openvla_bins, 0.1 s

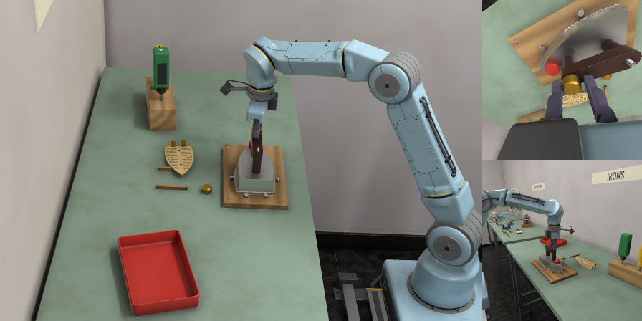R 44 -88 1958, -5 82 57, -17 55 -82, 31. Base. Camera 1165, 6 -83 -56

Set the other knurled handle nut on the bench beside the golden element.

130 129 127 127 160 151 109 128 128 128
